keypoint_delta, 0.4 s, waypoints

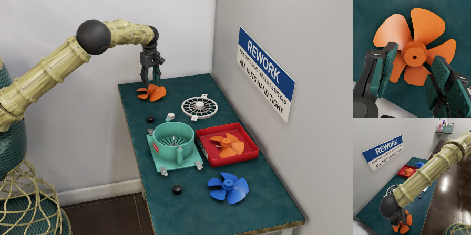R -124 948 1650, 0 100 0, -82 0 -58, 50. Camera 1025, 0 58 82, 100 0 0

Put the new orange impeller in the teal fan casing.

R501520495500500500500500500
